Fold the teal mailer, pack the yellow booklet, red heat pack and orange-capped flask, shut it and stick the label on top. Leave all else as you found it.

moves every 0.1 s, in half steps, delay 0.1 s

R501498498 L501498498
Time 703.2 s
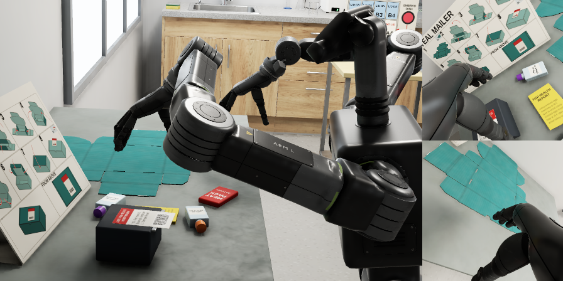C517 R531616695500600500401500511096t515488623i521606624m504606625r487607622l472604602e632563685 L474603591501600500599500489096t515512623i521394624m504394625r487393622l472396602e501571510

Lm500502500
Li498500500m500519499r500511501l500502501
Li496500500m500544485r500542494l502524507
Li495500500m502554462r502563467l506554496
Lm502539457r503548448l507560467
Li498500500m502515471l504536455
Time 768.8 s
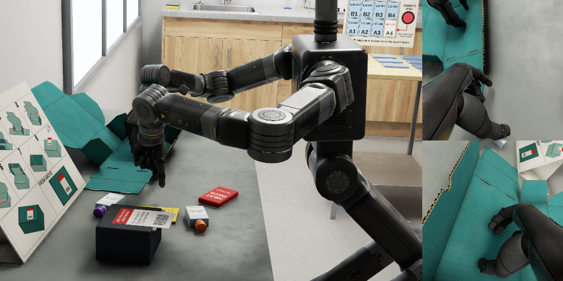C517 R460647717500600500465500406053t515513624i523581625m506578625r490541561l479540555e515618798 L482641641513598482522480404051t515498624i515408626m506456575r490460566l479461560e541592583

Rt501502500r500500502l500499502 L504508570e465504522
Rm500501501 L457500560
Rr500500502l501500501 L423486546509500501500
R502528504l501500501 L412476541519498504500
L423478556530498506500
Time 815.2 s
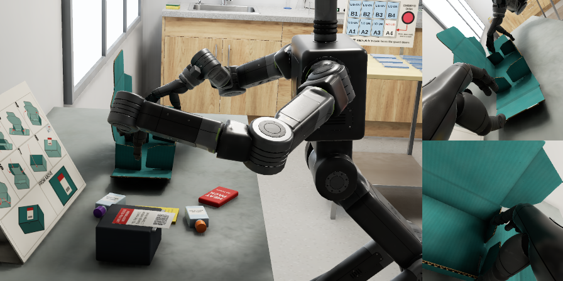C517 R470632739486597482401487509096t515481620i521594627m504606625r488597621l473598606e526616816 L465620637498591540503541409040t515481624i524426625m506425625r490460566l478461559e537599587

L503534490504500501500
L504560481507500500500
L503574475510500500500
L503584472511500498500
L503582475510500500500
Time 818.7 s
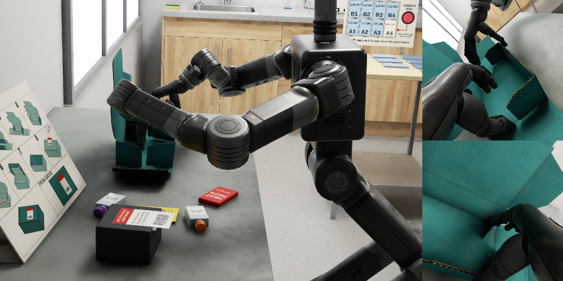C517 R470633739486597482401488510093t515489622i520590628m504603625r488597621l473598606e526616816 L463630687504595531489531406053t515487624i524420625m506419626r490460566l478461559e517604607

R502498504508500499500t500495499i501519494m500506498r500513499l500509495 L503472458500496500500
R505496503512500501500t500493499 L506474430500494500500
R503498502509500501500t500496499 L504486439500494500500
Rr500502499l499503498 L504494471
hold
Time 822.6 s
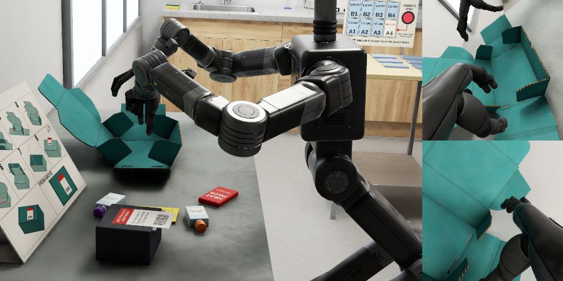C517 R454617751506599490402504482096t515464607i521629607m504631608r488630605l470624585e519603816 L466617680497599511529511405053t515487624i524420625m506419626r490460566l478461559e522592597

R492492504494496498500 L492520615485482497500
R502496501 L493544593490488497500
L495568565494492498500
L498584533
L501586513
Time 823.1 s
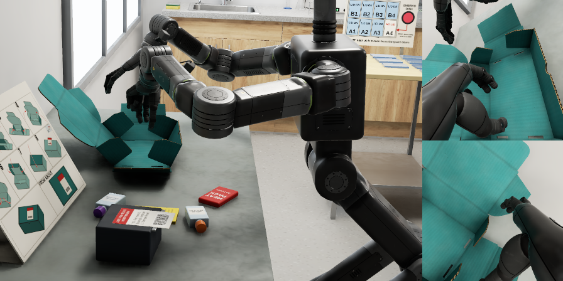C517 R451615753511598484403507476096t515464607i521629607m504631608r488630605l470623585e518602815 L464627706501600498542498409053t515487624i524420625m506419626r490460566l478461559e508593617

L500580500e507538500
L501572498e507530497
L502556497
L504542498
L501520498
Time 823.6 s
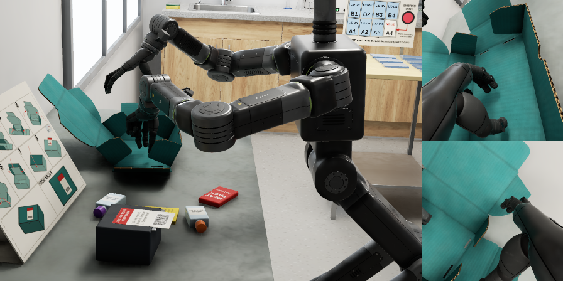C517 R451615752511598484403507476096t515464607i521629607m504631608r488630605l470624585e518603815 L464644706501600499543499410053t515487624i524420625m506419626r490460566l478461559e510600616

L501508498
hold
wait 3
R501498498
R502498497 L502496497
hold
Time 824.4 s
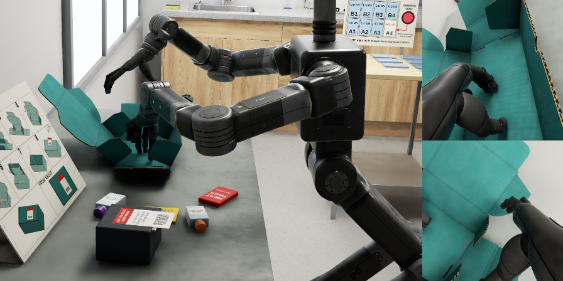C517 R451615752511598484403507476096t515464607i521629607m504631608r488630605l470624585e518603815 L464646706501600499543499410053t515487624i524420625m506419626r490460566l478461559e510601616

hold
R501498498
hold
L503500500
L503504500
R503498500 L503510500
L501512498
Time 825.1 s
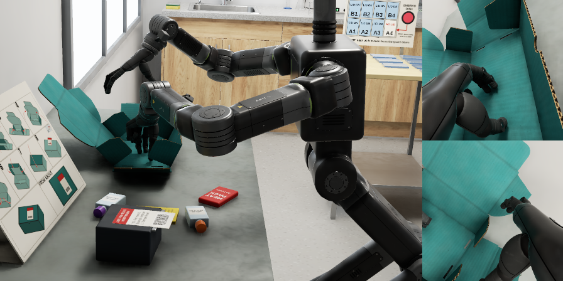C517 R450615752511598484403507476096t515464607i521629607m504631608r488630605l470624585e518603815 L464647706500600499543499410053t515487624i524420625m506419626r490460566l478461559e510601616

L502514497
L502520497
L502522497
hold
Li500498501
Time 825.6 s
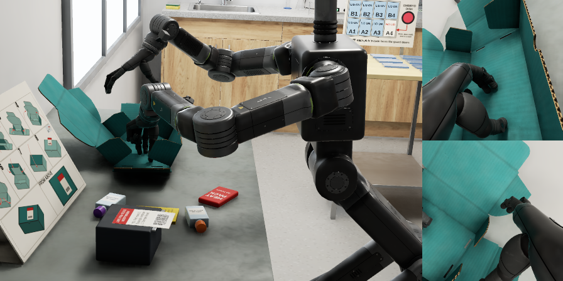C517 R451615752511598484403507476096t515464607i521629607m504631608r488630605l470624585e518603815 L463647706500600500543500410052t515487624i524420625m506420625r490460566l478461559e510602616

L503522495t501500500
Li499498501m501498501
Li499497501m501497501
R496504492501504498500 L503526495t501500501
R486518478501514496500 L503528495m500497501
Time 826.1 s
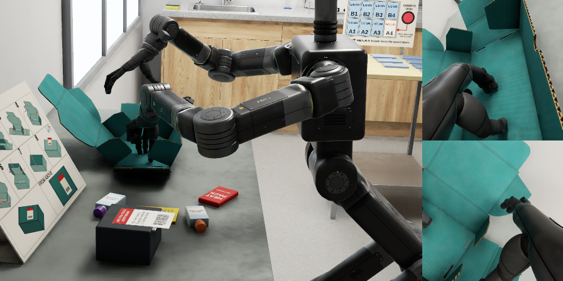C517 R451615752511598485403507477096t515464607i521629607m504631608r488630605l470624584e518603814 L463647706499600501543501409052t515488624i524421626m507420625r490460566l478461559e510602616

R480536463500524493500 Li499496501
R478554452498530489500 Li499496500
R486562458499526492500
R502564477501516496500 Lt502500500i500495500
R522548493500508503500
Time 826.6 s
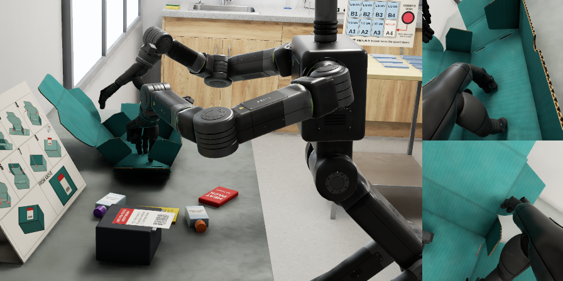C517 R448627743514597482401513496096t515464607i521629607m504631608r488630605l470624584e515608807 L464647706500600500542500409052t515487625i523420625m507419625r490460566l478461559e510602616

R540526502500504507500e530518531
R545506503499502509500 Li500495500
R537498504
R522496501
R509498501m500498501
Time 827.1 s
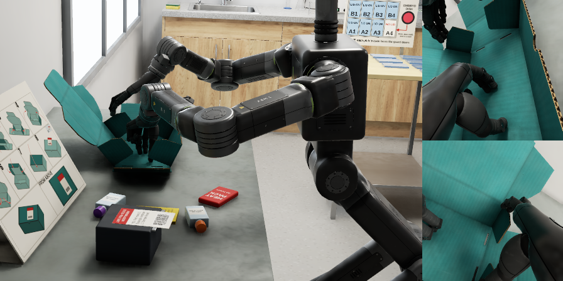C517 R456630743509598481400508498096t515464607i521629607m504632607r488630605l470624584e520611812 L464647706499600500542500409053t515487624i523420625m507419625r490460566l478461559e510602616

Li500495500
hold
hold
Lm499497501
R498500499m500498502
R496500499
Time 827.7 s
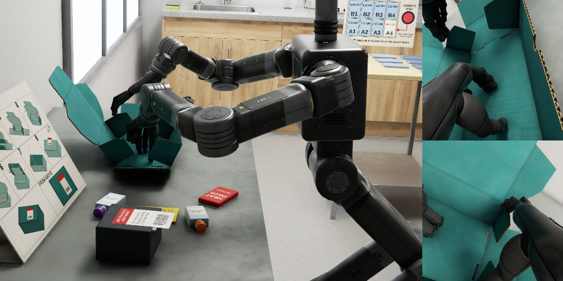C517 R456630744509598481400509498096t515464607i521629607m504631608r488630605l470624584e520611813 L464647706499600500542500409053t515487624i523419625m507419625r490460566l478461559e510602616

hold
R498502499500500500500m500498501 Li501497501
hold
hold
L503530495t502500500m499498501
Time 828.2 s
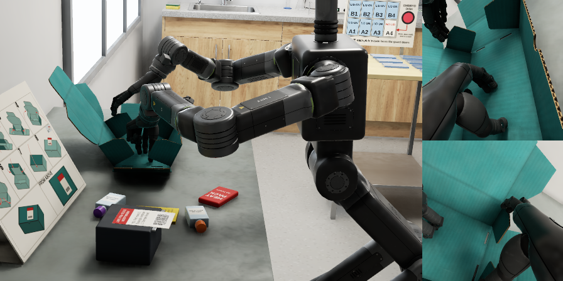C517 R456630743508598481400508498096t515464607i521629607m504630608r488630605l470624584e520611812 L463647706499600500543501409054t515487624i524419626m506419625r490460566l478461559e510602616

R504500501
R513502502
R526504501 Lt502500501
R540506502
R549510500 Lm500499501
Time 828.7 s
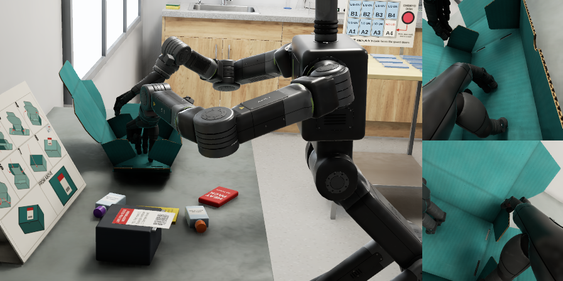C517 R459631744508598481400508498096t515464607i521629607m504632607r488630605l470624584e521611814 L463647706499600500542501409054t515487624i524419626m506418625r490460566l478461559e510602616

R547516499500500500500 Li500497500
R536522498500502507500m500496502
R520526497500504517500
R507524497500504520500m500496503
R501518496500504517500
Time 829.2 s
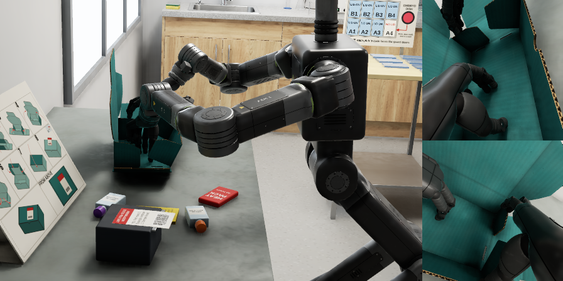C517 R468635744496598481400496500096t515464607i521629607m505631607r488630605l470624584e528616819 L463647706499600500543500410053t515487625i524419626m506418625r490460566l478461559e510602616

R500514497500502510500m499496503 Lm501500500
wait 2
R498504499 Lt501501500i500498500
hold
Rt500503502i500498503m499495504r500498502l501497504
R496502499t500508507i500492507m499490508r500492507l502492508
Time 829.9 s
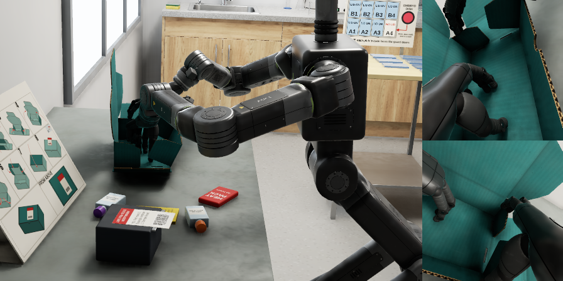C517 R468636743491598482400490501096t515464607i521629608m504631608r488630605l470623586e530617820 L463647706499600500543500410054t515487624i524419625m506419625r490460566l478461559e510602616

R490498500t500512509i500488510m499487510r500488510l502489511 Lm500500501
R487498501t501503504i500487510m500486510r500488509l501488510 Lm500501501
R487500501t500495495i500487509m500484510r500488508l500495504
R487502501i500493504m499484509r500495503l500496503 Li499498500
R487504501499500494500t500505503i500494502m499494502r500495503l499500500 L503532495
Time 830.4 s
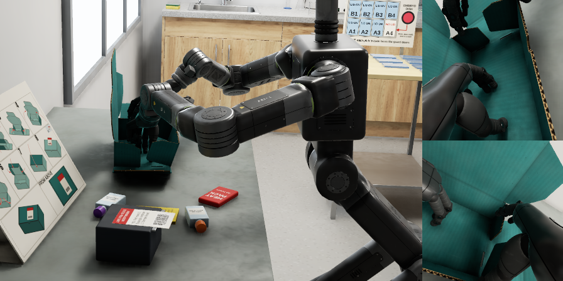C517 R465633744489598482401489501096t515465608i521611622m505620619r488613618l472607600e529616819 L463647706499600500543500410054t515487624i524419625m506419625r490460566l478461559e510602616

R487506501t500510507i500496501m499496500
R487504501t500509506r500497502
Rt499505502i500498501m499497501r500497502l499500500 L503532495m501501501
R492504501t499504502i500497501m499496502r500497502l500499500 Li500499500
hold
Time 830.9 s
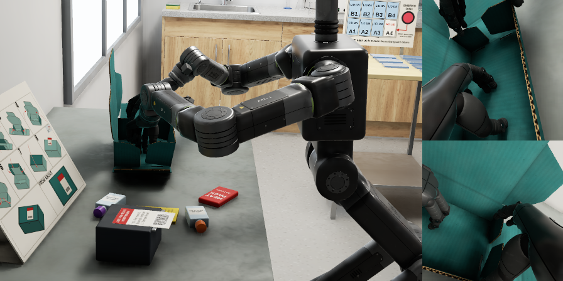C517 R464633744490598481400490501096t516475615i521607623m505618618r488609621l472605602e528616819 L463647706499600500543500410054t515488624i523419625m506419625r490460566l478461559e510602617

Rt499503502m499496503r500498501
R497508500t499504502i500498502m500496503l500502499 Lt501499500
Rt499505502i500497502m500495503r500498500
R497512500t499507503i500495502m499494503r500498500l499501500 Li501499501
Rt499508503i500494502m499492504r500497500l500498501
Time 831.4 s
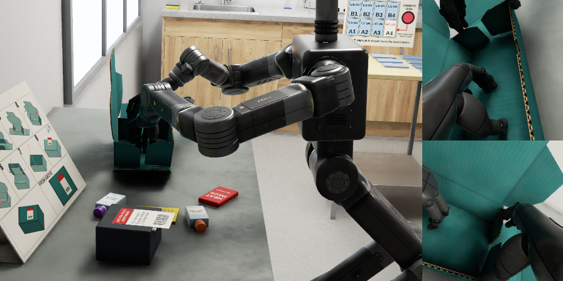C517 R464633744490598481401490501096t515482619i521601626m505616620r488605622l472604603e528616819 L463647706499600500543500410054t515488624i523419625m506419625r490460566l478461559e510602617

Rt500508503i500496501m499491504
Rt500508503i500496501m499490504r500497500
Rt500509502i500496501m499489504r500497500l500499501
Rt500510502i500496501m499488504r500497500l500498501
Rt500511502i500496500 Lt501498501
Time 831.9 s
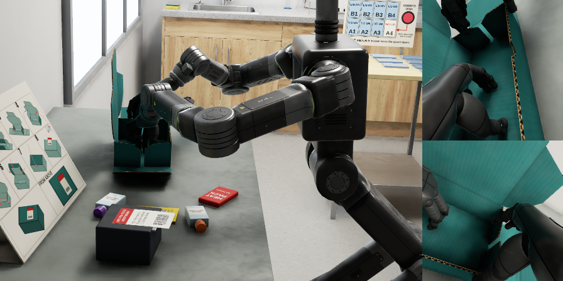C517 R464632744489598481401489501096t515489622i521595627m505615621r488601622l472601604e528616819 L463647706499600501543501410054t515488624i524419626m507419626r490460566l478461559e510602616

R496514499t500506501i500499500 L498500499498500499500
Rt500502500i500502499m500490503r499499500 L502500497497500498500i500500499
Rt500499500i500505499m500491503 L506488495t500499500m500501500
Rt499496499i500505499m499492503l499502499 L510458490502500501500t499501499
Rt499496499i500504499 L509422484508502503500
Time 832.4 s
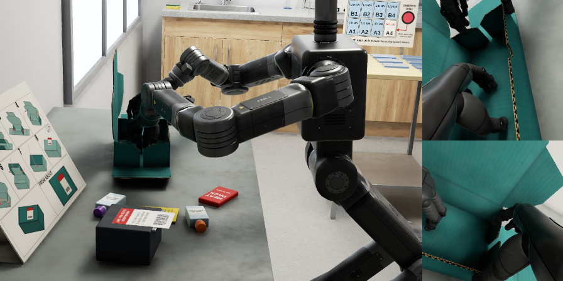C517 R463632744489598481401489501096t516487622i521596627m505613622r487599622l473597606e528616819 L464644705499600500543500410052t516486625i524419625m507420626r490460566l478461559e511600615

Rt499497499i500503499m499494503 L509402474515504506500i500500501
Rt500498499 L507404459521508508500
Rt500498499 L508420437523512509500
Ri500501500 L508438420521514505500e554490428
L508458403517516504500
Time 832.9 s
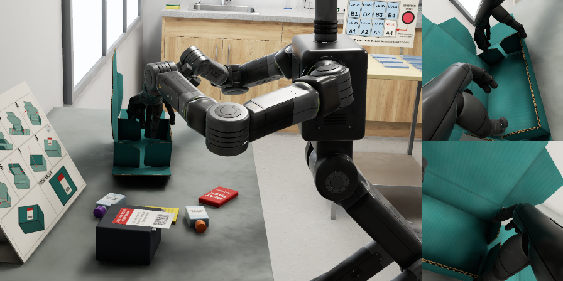C517 R463632744488598481401488501096t515482619i521599626m505613623r487599622l473596606e528616819 L466625696493599514537515408053t515487624i524419626m507420626r490460566l478461559e516596605

L505474393515518503500
Rt500503501i500499500 L503492389513520502500
Rt500504501i500498500m499493502 L499506391512520501500
L495520393509518501500
L491532395507518500500
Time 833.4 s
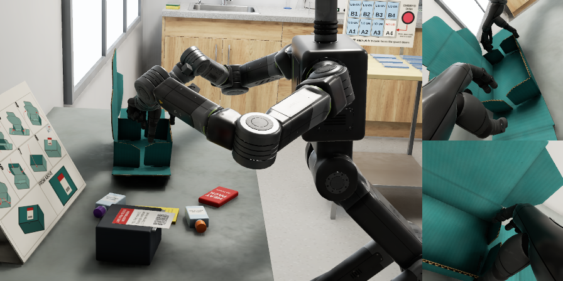C517 R463632744488598481401488501096t515483620i521598626m505613622r487599622l472597606e528616819 L467622668494596527521528406053t515487624i524419626m507420626r490460566l478461559e533598589

L490542407504516501500e529510484
L491550423504514501500e519510491
Rt500502501 L496560448504508501500
L499564470506504499500
L499554487
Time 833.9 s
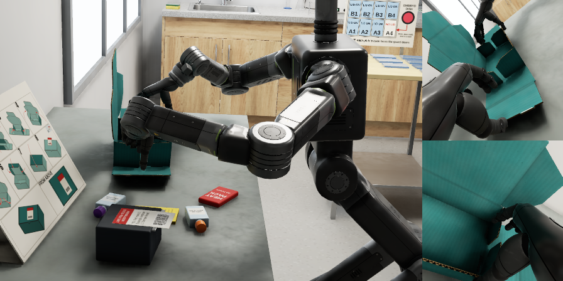C517 R463632744488598481401488501096t515484620i521598626m505613622r487599622l472597606e528616819 L466633652496595532512533406053t515487624i524419626m507420626r490460566l478461559e538601587

Rt501500500i500501500 L498538496503500500500
Rt500499500
Ri500501500m499494503 L499506502
hold
hold
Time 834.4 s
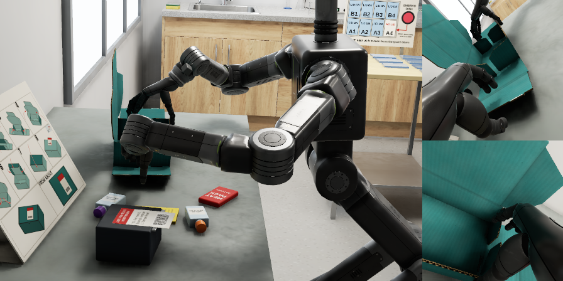C517 R463632744488598482401488501096t515482620i521599626m505613622r487599622l472597606e528616819 L466639651496594534512534407053t515487624i524419626m507420626r490460566l478461559e539605587

Rt501500500i500501500
hold
L498500503
L497502505
hold
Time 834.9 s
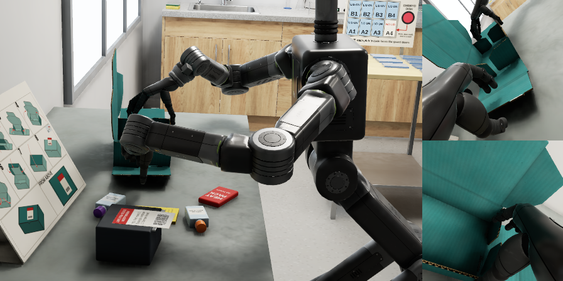C517 R463632744488598482401488501096t515481619i521600626m505613623r487599622l472597606e528616819 L466639651496594534512534407053t515487624i524419626m507420626r490460566l478461559e539605587

hold
hold
L498508506502500501500
L498516513504500501500
L496516527504500501500
L494506535504500501500
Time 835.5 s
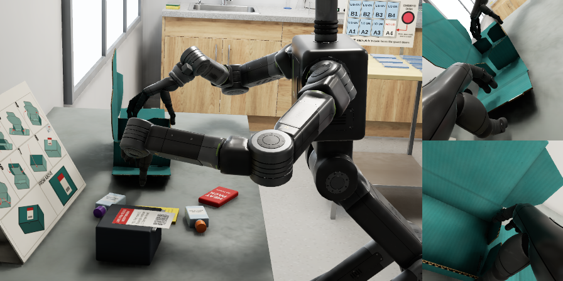C517 R463632744488598482401488501096t515481619i521600626m505613623r487599622l472597606e528616819 L466642653495593536512536407053t515487624i524419626m507420626r490460566l478461559e539606588

L496482537
L497460535
L497440535497500500500e483476503
L497436539496500499500e477470505
Rm499493502 L496436547488500499500
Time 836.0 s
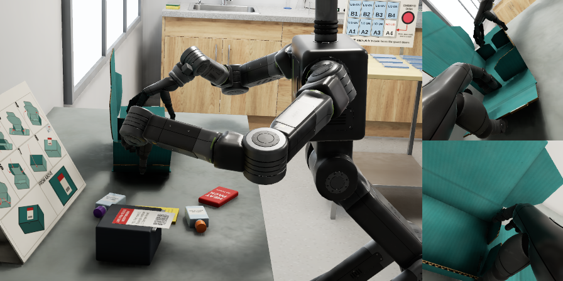C517 R463632744488598482401488501096t515481619i521600626m505615623r487599622l472597606e528616819 L465633662495593536512536407054t515488624i524419626m507420626r490460566l478461559e535604590

L494444553484500498500t500499501
L494448560480500498500
Ri500499500 L495454565475500497500
Rt500503501m499492503 L494460570472500497500
Ri500499500 L494468574475500497500
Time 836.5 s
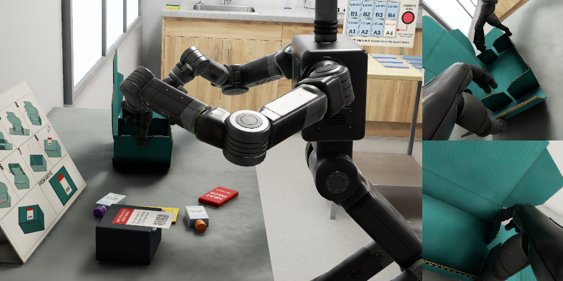C517 R463632744488598481401488501096t515481619i521599626m505613622r487599622l472597606e528616819 L463621675497598518512519402054t515488625i524419626m507420626r490460566l478461559e523596597

L493478576480500498500t500498500
Rt500501500 L491484577482500497500e449470557
Ri500501500m499494502 L493492576488500499500t500498499e456476555
L494498567493500500500
Rt500502501i500499500 L499502526t500498499
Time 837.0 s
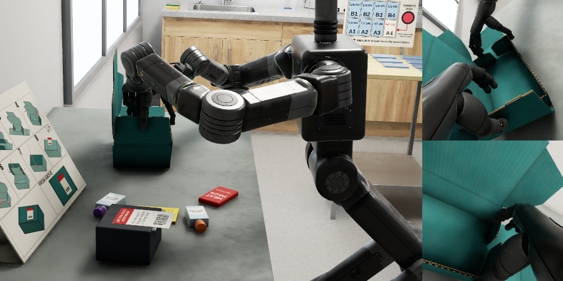C517 R463632744488598481401488501096t515482619i521600626m506612623r487599622l472597606e528616819 L462618691499600506512506401054t515488624i524419626m507420626r490460566l478461559e513590608

Rt500505502i500497501m498493503 L502498480
Rt500507503 L505498435502500501500
Rt500504501 L507496411504500501500t501498500
Rt500501500i500500499 L507498397512500501500
Rt500499499i500501499m499494502 L508498395516500502500e564514430
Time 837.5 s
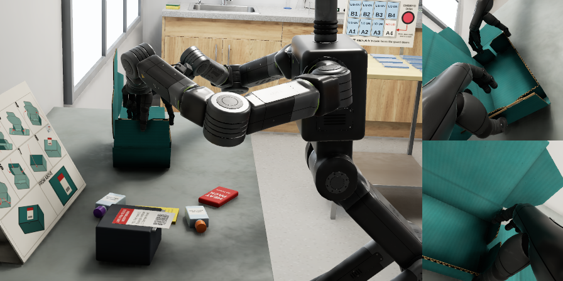C517 R463632744488598481401488501096t515486621i521597627m505612623r487599622l472597606e528616819 L463617682499600507512507401052t515486624i524419626m507420626r490460566l478461559e515591605

Rt500498499i500502499 L509486394523500502500t500500501e566510434
Ri500502500 L509474394528500503500t500501500e567506440
Rt500499500i500502500 L508482388530500502500
Rt500501500 L510500389532500503500
Rt500504501i500498500 L509516408528500503500
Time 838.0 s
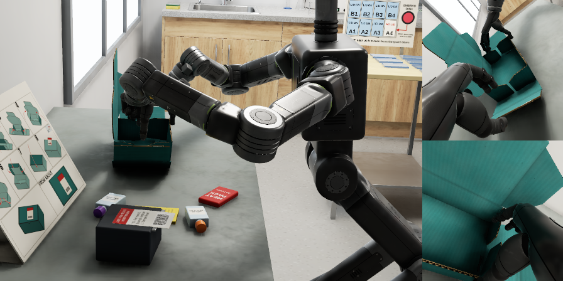C517 R463632744488598481401488501096t515482619i521600626m505612623r487599622l472597606e528616819 L466614653496595531512531406052t515487624i524419626m507420626r490460566l478461559e535595587

Rm499493502 L507520431523500502500
Rt500505502i500497500 L503514465
L499506487
Rt500502501i500500501
Rt500499500i500502500r500499500
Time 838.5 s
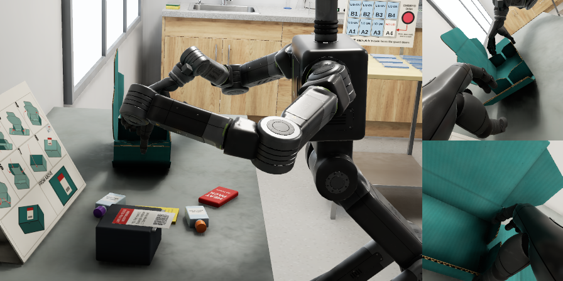C517 R463632744489598481401489501096t515486621i521597626m505612622r487599622l472597606e528616819 L467617644495591540511541409053t515487624i524419626m507420626r490460566l478461559e541597584

Rt500498500m499494503 L500498503
Rt500498499i500502499 L500508503503500500500
Rt500498499 L500524500507500500500
L499548502512502501500
L499568502516502502500e509528501
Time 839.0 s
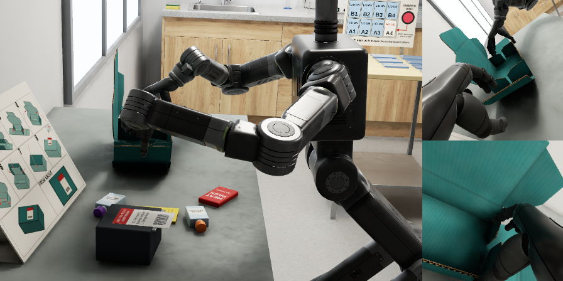C517 R463632744488598481401488501096t515482619i521599626m506612623r487598622l472597606e528616819 L467621644494590544511544411053t515487624i524419626m507420626r490460566l478461559e542600584

L497572510516504502500
L495558524512504501500
L494528543504506501500
Rt501500500m499495502 L492492556498504499500
L494470564493502500500
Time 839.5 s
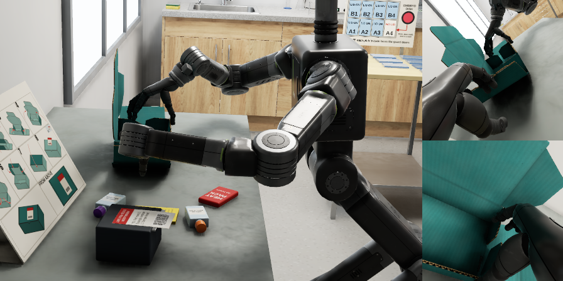C517 R463632744488598482401488501096t514481619i521599626m505612623r487598622l472597606e528616819 L466631651495586551507552415052t515487624i524419626m507420626r490460566l478461559e540605587

L494464570488500499500m500499500
L493462571486500500500
Rt500502501 L493462571481502499500m499499499e458474521
Rm499494502 L492464570477504498500e451468527
L492468573472504497500e446464535
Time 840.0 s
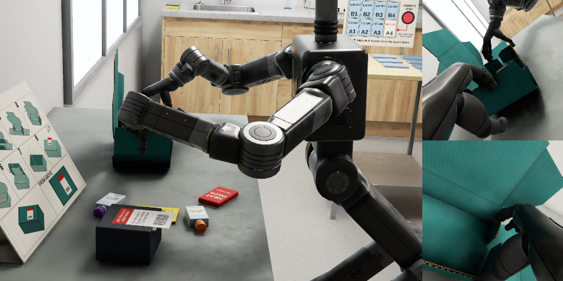C517 R463632744488598482401488501096t515481619i521599626m505612623r487598622l472597606e528616819 L464622667497592540507540409053t515487624i524419626m506419625r490460566l478461559e531601591

L493474576470504498500e440466543
Rt500501500 L491480577471504499500e441466549
L491494577476506500500m501499501
L492508573483506500500
L492528566497508500500
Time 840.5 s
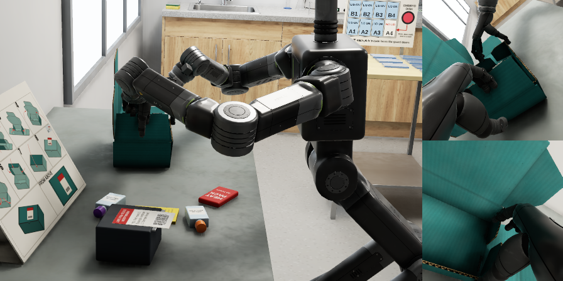C517 R463632744488598481401488501096t515481619i521599626m506612623r487598622l472597606e528616819 L463620684500598520503520402052t515487624i524420626m506419625r490460566l478461559e517594603

Rt501503501i500499500 L493546551514508500500
L494554535520508500500
Rt500504501 L495548521517506500500
Rt500503501 L496532512510504500500
Rt500502501 L498516506504502501500m500498501
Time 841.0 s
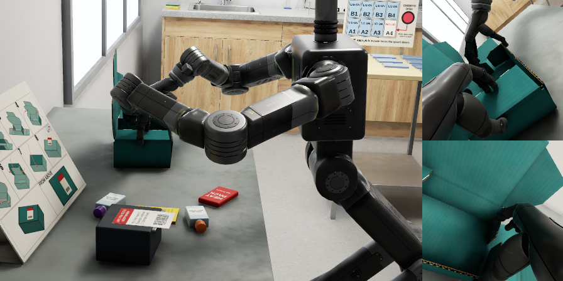C517 R463632744488598481401488501096t514483619i521598626m506612623r487598622l472597606e528616819 L461630692501595530497530405055t516489624i524419626m507419625r490460566l478461559e516603608

Lt499498501
Rt501500500
Ri500501500 Lt499496500
Rt501499500 L500504500t499499500i500503500m500503500
L503506500i500505500m500505500
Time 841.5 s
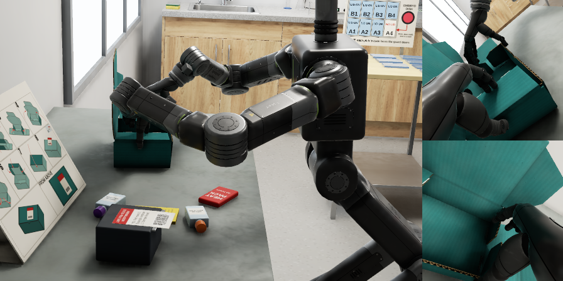C517 R463632744488598481401488501096t515482619i521599626m506612623r487598622l472597606e528616819 L461630693501595531497531405056t515490625i524420626m507419626r490460566l478461559e516603608

Rt500502501 L506510499i500506500
Rt500502501 L510512497503500500500t500500499i500506500m500506500
L511516495m500506500
L512518494503500500500t501498500i500502499m500501499e512506487
Rt500501500 L512518494503500500500t501491500i500505499m500504499r500499499
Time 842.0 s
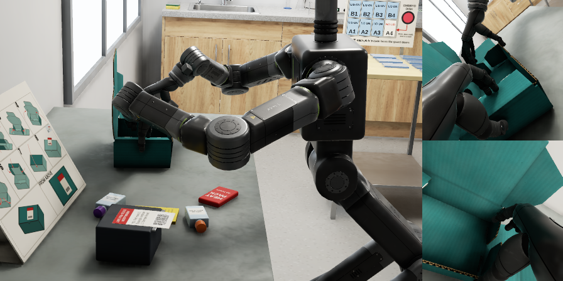C517 R463632744488598481401488501096t515482620i521599626m506612623r487598622l472597606e528616819 L463633692501595532497532405050t515490624i524426626m506425626r490460566l478461559e518605607

L509514494498500499500r500499498l501500499
Rt501500500 L505512496494500501500t500493500i500506500m500504500l501500498
L502510497490500500500t500494500i500506499m500504499r500500498
Rt500501500 L500508497490500500500t500495500i499507499m500504499
L500506497493500500500t500495500i499507499m500504500
